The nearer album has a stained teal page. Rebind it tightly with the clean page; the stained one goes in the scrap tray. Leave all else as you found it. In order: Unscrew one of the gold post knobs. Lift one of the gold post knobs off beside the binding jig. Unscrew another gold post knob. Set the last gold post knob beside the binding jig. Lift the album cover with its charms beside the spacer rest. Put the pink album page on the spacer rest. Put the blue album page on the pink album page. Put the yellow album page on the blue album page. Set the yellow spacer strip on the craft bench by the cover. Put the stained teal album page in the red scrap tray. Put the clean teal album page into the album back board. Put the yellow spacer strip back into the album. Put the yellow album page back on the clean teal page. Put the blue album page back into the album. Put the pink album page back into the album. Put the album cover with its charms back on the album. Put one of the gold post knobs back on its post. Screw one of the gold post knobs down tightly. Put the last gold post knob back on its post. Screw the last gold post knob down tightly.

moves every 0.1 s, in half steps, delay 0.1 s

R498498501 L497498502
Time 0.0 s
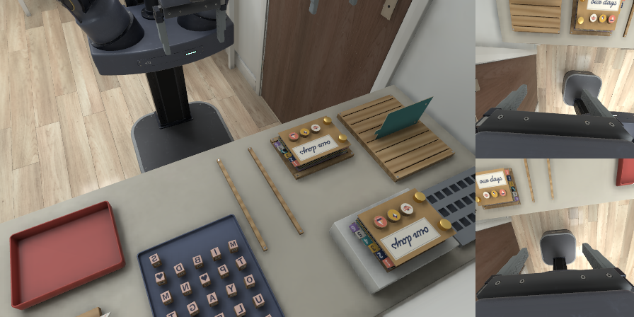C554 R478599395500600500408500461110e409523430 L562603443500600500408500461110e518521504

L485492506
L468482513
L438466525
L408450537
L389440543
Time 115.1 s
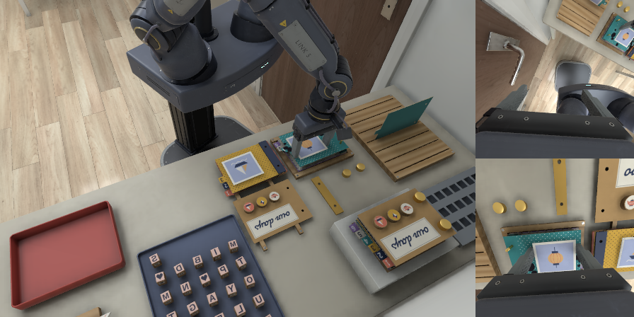C554 R549657371500600500409500458083e495541374 L575581468500600500430500428110e526522529

R495460498
R478464489
R455474477
R420486460
R395494446
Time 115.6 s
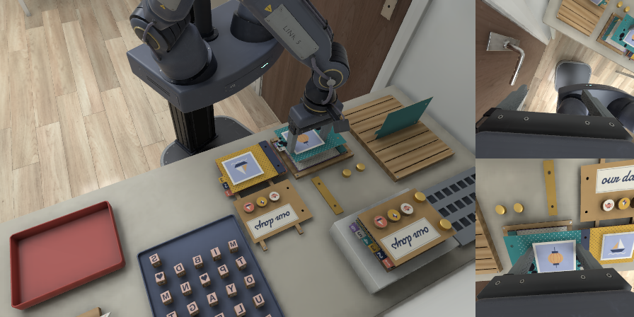C554 R543650368500600500409500458083e488536374 L575581468500600500430500428110e526522529

R376498436
R375500435
R378500437
R376498436
R377498438
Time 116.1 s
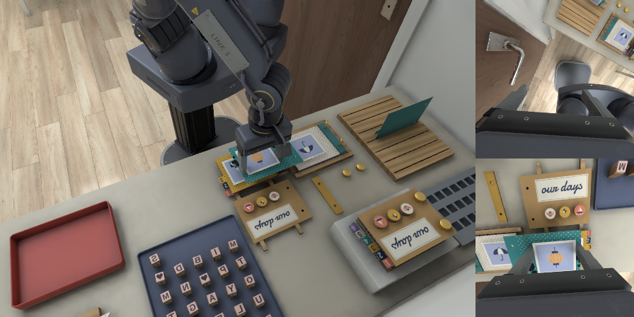C554 R512650351501600500409500458083e467531371 L575581468500600500430500428110e526522529

R374498437
R378498437
R378498437
R376500436
R377500435e444508499
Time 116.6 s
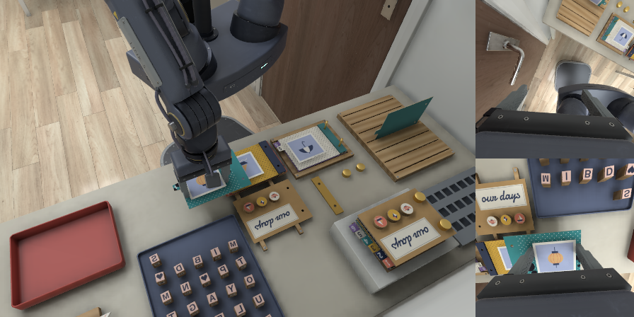C554 R480649335500600500409500458083e449530372 L575581468500600500430500428110e526522529

R377498435
R376498436
R376498436
R378500437
R379498439
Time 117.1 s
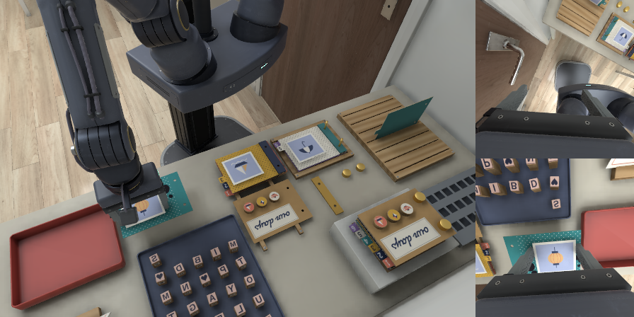C554 R449649318501600500409500458083e437533371 L575581468500600500430500428110e526522529

R379498439
R379498439
R381500438
R397510447
R423520460 L501500502
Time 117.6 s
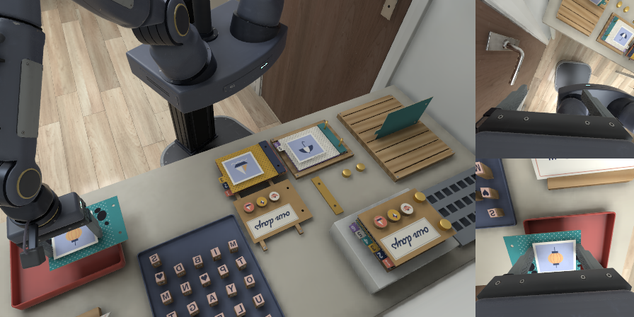C554 R418650302501600500409501458083e428542364 L575581468500600500430500428110e526522529

R456528479
R482530492
R497520499
hold
hold
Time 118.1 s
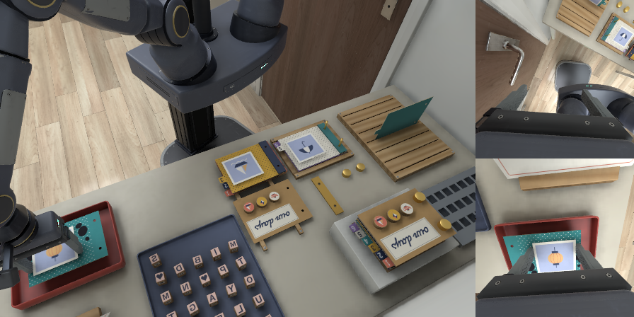C554 R409656298500600500409500458083e424550359 L575581467500600500430500428110e527522529

R501498502
hold
hold
hold
R502496503
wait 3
R501512502
R501526502
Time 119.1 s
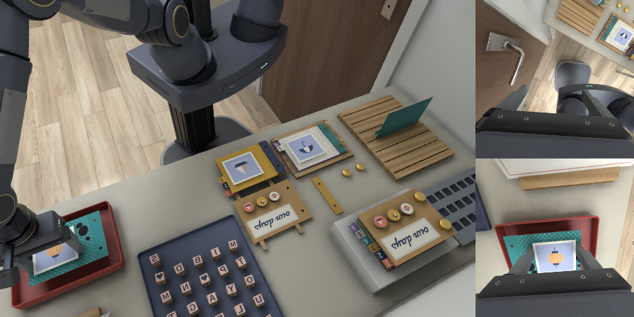C554 R410656298500600500409500458083e424550359 L575581468500600500430500428110e527522529

R499536503
R499534503
R498526501
R501518502
hold
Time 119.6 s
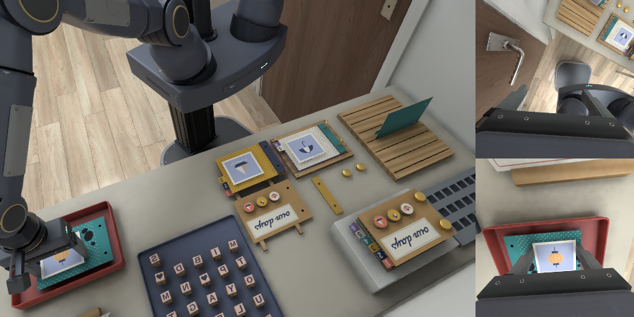C554 R410664298500600500409500458083e423554356 L575581467500600500430500428110e527522529

R501502502
hold
hold
R501498502
hold
hold
hold
R499498503500500500515
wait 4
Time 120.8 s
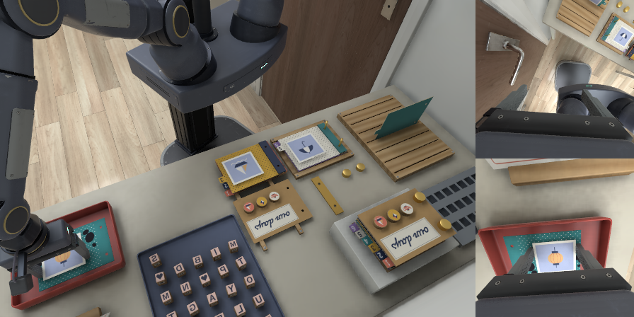C554 R410665298500600500409500458083e423555356 L575581468500600500430500428110e527522529

hold
hold
R501498502e479504507
Re462510514
Re457512517
